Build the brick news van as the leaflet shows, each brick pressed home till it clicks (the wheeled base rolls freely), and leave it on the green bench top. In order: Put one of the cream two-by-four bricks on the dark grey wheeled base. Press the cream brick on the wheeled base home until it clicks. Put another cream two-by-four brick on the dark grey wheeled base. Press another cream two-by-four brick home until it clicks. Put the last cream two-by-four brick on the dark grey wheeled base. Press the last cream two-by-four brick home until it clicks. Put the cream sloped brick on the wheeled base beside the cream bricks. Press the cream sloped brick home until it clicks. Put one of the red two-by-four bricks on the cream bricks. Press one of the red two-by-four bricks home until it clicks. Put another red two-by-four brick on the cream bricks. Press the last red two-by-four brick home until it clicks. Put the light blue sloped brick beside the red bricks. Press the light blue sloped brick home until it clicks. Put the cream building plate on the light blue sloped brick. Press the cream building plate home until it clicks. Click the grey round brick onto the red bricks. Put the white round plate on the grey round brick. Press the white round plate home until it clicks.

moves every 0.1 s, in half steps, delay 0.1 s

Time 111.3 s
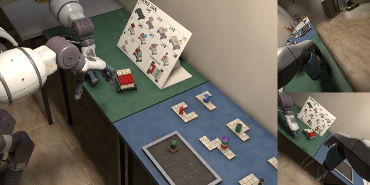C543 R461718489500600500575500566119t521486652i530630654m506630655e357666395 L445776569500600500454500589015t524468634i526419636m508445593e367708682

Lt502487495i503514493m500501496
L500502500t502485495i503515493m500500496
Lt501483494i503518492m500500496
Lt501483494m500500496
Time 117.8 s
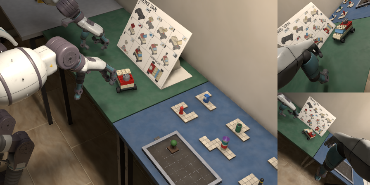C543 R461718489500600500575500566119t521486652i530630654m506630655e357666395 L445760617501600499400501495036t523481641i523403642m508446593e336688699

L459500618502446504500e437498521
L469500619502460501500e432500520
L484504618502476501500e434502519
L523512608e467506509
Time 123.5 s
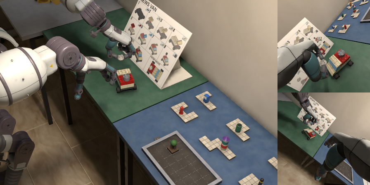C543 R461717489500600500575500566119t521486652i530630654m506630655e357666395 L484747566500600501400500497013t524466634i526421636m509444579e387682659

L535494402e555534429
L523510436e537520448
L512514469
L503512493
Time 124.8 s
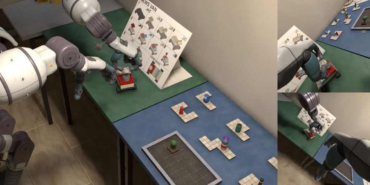C543 R461718489500600500575500566119t521486652i530630654m506630655e357665395 L488751553497600499400497494013t524466634i526421636m509444579e396688646

L501522498497496503500
L500516500
L500512500
L498510499
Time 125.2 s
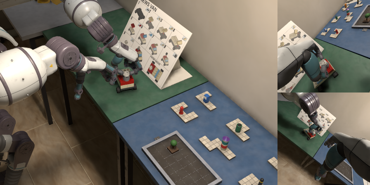C543 R461718489500600500575500566119t521486652i530630654m506630655e357665395 L488754553496600498400496493013t524466634i526421636m509444579e396691646

L500510500e502522501
L500510500e503532500
L500510500e503534500
L500510500e500526503
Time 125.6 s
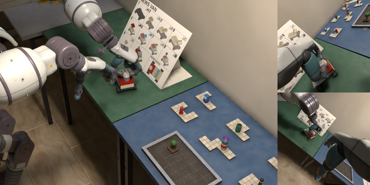C543 R460717489500600500575500566119t521486652i530630654m506630655e357665395 L488755553496600498400496493013t524466634i526421635m509444579e397696646

Le500514503
Lt500494498i501508497
Li501509497
hold
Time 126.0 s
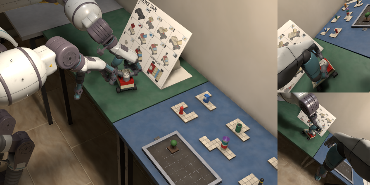C543 R460718489500600500575500566119t521486652i530630654m506630655e357666395 L488756553496600498400496493013t524466634i526420635m509444579e397697647

Lt500495498i501507497
L500506500t500499499i500502499
L500504500t500501500i500499500
L500500500
L502498501t500502500i500499500
L500494500t500502500i500498500
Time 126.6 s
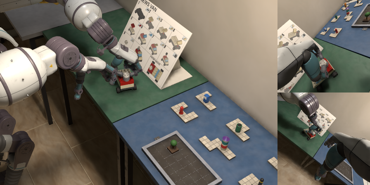C543 R461718489500600500575500566119t521486652i530630654m506630655e357666395 L488756553496600498400496493015t524467633i526419635m509444579e397697647

L500488500t500504500i499496500m500500501
L499474502t500506501i499492500m500501506
L503466503t500508502i499490500m500502509
L517472504501500498500t497510508i498489505m500501509
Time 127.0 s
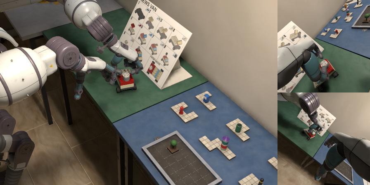C543 R461718489500600500575500566119t521486652i530630654m506630655e357666395 L488751553496600498400496493025t524474634i525411635m509446585e396695647

L532488505503500497500t497507507i498493507m500500507
L538500507504500495500t498503503i498496505e507494485
L535508505504500495500t500501501i499499502m500500503e506496487
L522514505
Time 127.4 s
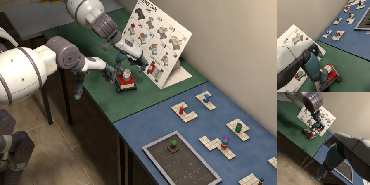C543 R461718489500600500575500566119t521486652i530630654m506630655e357665395 L495750554499600500400499493035t521481640i523403642m509446592e398693644

L509520502t501500500
L502520501500500497500t501500500
L500522500
L500526500
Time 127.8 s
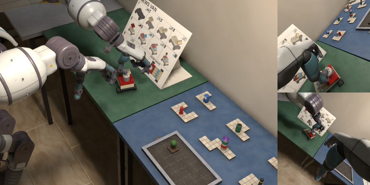C543 R460717489500600500575500566119t521486652i530630654m506630655e358665395 L496752554500600500400500493034t522479640i523403642m509446593e398696643

L502530501t501502501
L502530501
Lt502503503
Lt502504503
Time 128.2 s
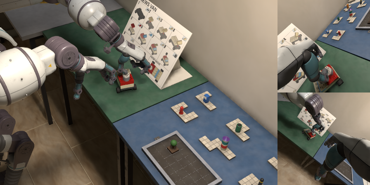C543 R460717489501600500575500566119t521486652i530630654m506630655e357665395 L496753554498600500400498493033t522479639i523403642m509446593e398696643

L502528501t502504504
Lt502504504
L500532500
L502538501t502505504
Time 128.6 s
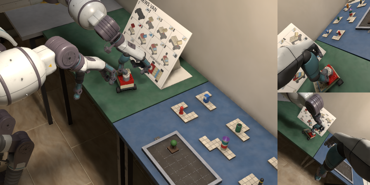C543 R460717489501600500575500566119t521486652i530630654m506630655e358665395 L496753554498600500400498493033t522479639i523403642m509446593e399696643

L502542501t502506504
L500544500
L500546500
Lt503507504
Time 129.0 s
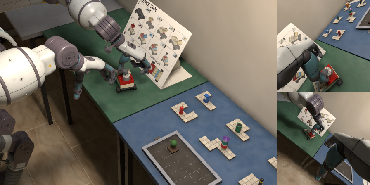C543 R460717489501600500575500566119t521486652i530630654m506630655e357665395 L496753554496600500400496493033t521479639i523403642m509446593e399697642

hold
hold
Lt504507504
L500542500
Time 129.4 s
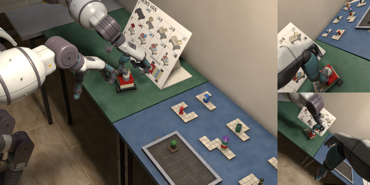C543 R460717489501600500575500566119t521486652i530630654m506630655e358665395 L496753554496600499400496493034t521479639i523403642m509446593e399697642

L500530500e497504507
L500516500t504507503
L500500500t504507503
L498484499
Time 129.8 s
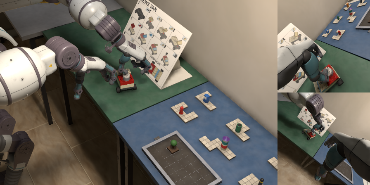C543 R461718489500600500575500566119t521486652i530630654m506630655e357665395 L497752554497600500400497493036t524481641i523403642m509446593e399695643

L497474497
L497466500t501503500
L499448502t498497499e498468499
L499428502t497496498e497454497
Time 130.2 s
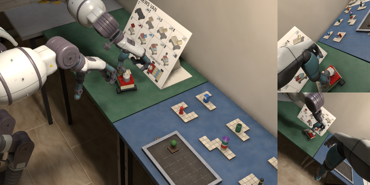C543 R461717489500600500575500566119t521486652i530630654m506630655e357665395 L496744554500600500400500493038t525484642i523403642m509446593e398692643

L489406504e489442507
Re500504500 L476402511t499498499e479414514
L456424523e468422531
Re498494499 L443452529e463446542
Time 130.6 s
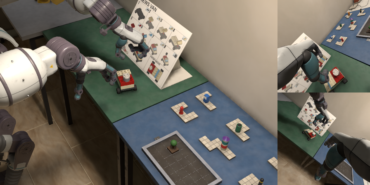C543 R461717489500600500575500566119t521486652i530630654m506630655e358665395 L490726557501600501400501493035t523481640i523403642m509446593e394676646

L449490526
L468502518
L487500507
hold
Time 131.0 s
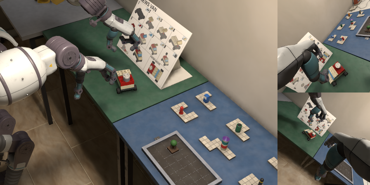C543 R461718489500600500575500566119t521486652i530630654m506630655e357666395 L484725561501600500400501493035t523481640i523403642m509446593e389674653

L498502499
hold
hold
hold
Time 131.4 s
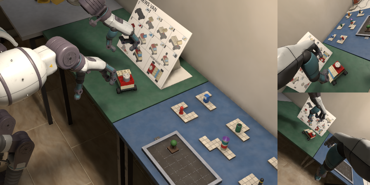C543 R461718489500600500575500566119t521486652i530630654m506630655e357666395 L484726561500600500400500493035t523481640i523403642m509446593e389675653

hold
hold
hold
hold
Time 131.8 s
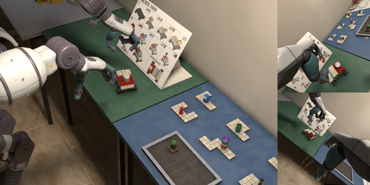C543 R461718489500600500575500566119t521486652i530630654m506630655e357666395 L484726561500600500400500493035t523481640i523403642m509446593e389675653

hold
hold
hold
hold
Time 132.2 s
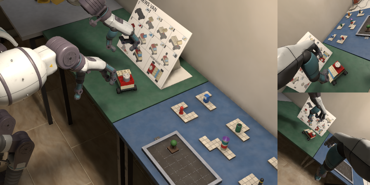C543 R461718489500600500575500566119t521486652i530630654m506630655e357666395 L484726561500600500400500493035t523481640i523403642m509446593e389675653

done
